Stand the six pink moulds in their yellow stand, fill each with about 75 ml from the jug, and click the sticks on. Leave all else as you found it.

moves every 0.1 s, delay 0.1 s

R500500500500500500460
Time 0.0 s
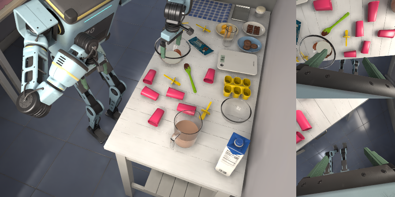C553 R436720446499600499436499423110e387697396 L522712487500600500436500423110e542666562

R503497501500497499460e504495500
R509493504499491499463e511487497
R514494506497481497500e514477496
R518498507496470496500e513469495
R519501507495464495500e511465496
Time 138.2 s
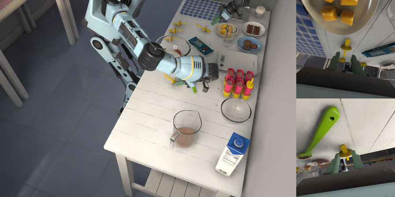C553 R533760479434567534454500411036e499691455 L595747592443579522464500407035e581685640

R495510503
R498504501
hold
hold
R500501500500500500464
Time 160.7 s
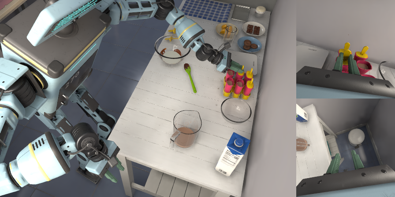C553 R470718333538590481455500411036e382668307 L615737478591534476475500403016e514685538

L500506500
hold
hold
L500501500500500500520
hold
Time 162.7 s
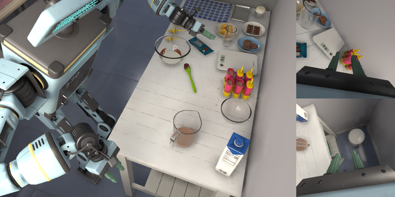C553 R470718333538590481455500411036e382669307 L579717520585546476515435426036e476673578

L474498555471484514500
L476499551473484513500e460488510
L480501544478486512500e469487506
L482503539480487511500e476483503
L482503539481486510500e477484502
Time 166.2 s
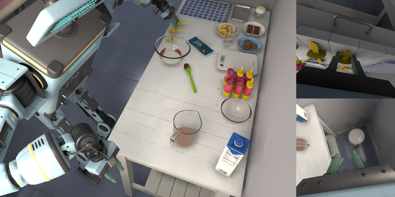C553 R470718333538591481455500411036e382669307 L544763610564574477534500594036e451692583

L500503499500500501464
hold
hold
hold
L501503501
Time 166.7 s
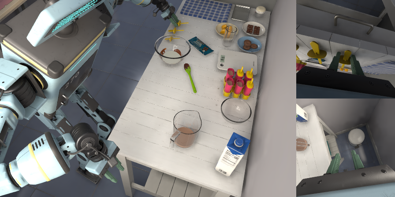C553 R470718333538590481455500411036e382669307 L544763609563574476535501594025e451692583

hold
L501501502
L501489501
L501474499
L503457492
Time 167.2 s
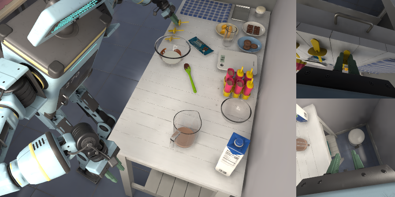C553 R471718333538590481455500411036e382669307 L545760610563574477534500594015e450691584

L505447484501501499500
L510447472504506497500
L515452463509511494500
L518461455515517491500e491487501
L520468448520523488500
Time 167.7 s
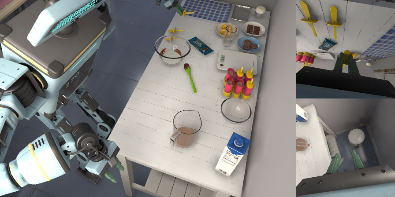C553 R470718333538590481455500411036e382669307 L550734596565573478545488589015e443676586

L521474446523526486500
L522478443524526486500
L522482442525525486500
L522484442526525486500e521493498
L522487442527525486500e525497497
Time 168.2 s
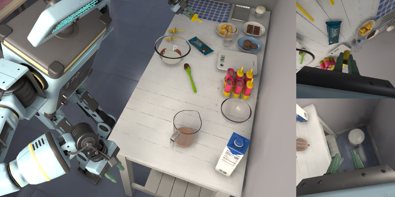C553 R470718333538590481455500411036e382669307 L562721565571566477569441543015e446670586

L523488442527524486500e530498495
L523490441528524486500e534500493
L523491441528523485500e536504491
L523491442528522485500
L523493442529521486500
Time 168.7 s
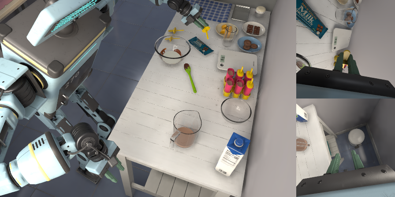C553 R470718333538590481455500411036e382668307 L575715533577559476553419475015e463670583

L524493442530521486500
L524494441530520485500
L524495442531520485500
L524496443531519485500
L525497441531518485500
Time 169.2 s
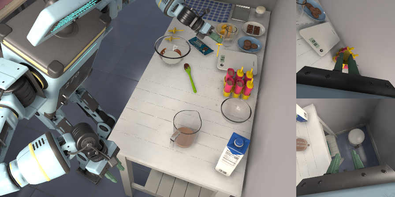C553 R470718333538590481455500411036e382668307 L588712501583551476512442419015e487673572

L525498441531517485500e543503457
L526500442531517486500
L527502445529515487500
L527509453519509492500
L525513463508504497500
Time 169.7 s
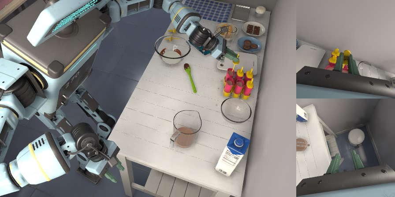C553 R470718333538590481455500411036e382668307 L603713470587543476475496403015e510675548

L520515477502501499500
L514515489e507505482
L508509497
hold
hold
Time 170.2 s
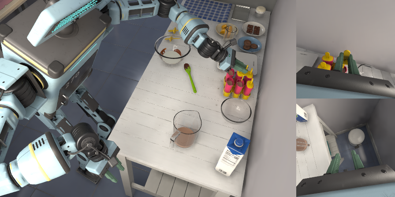C553 R470718333538590481455500411036e382669307 L611719460587542476473500404015e517678533

hold
L500501501
hold
L500501502
L500501502
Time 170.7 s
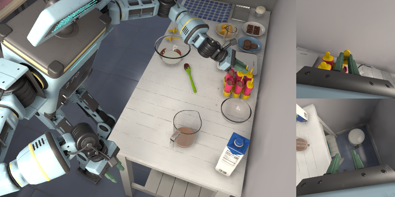C553 R470718333538590481455500411036e382669307 L611719461587542476474500404015e517678534

hold
hold
L501510499502499500500
L502520499503499500500
L502526499502499500500
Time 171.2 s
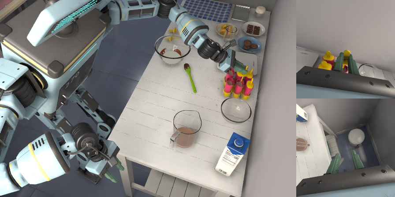C553 R470718333538590481455500411036e382668307 L611722461587543477474502403015e517679533

L501527500
L500528500
L500525500e501509493
L500520499e501506494
L500514500e500506496
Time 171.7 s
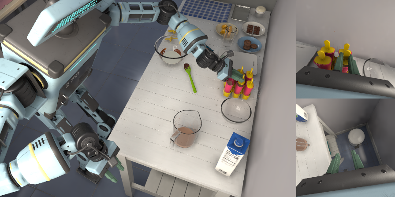C553 R470718333538590481455500411036e382668307 L612736461588543479475503403015e518686529

L500512500e499507497
L500510500
L499512500
L500515500
hold
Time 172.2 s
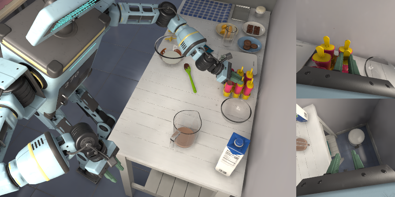C553 R470718333538590481455500411036e382668307 L612739461589541478475502403016e517689528

hold
L500509501
L500503501
L500499500
L500496500
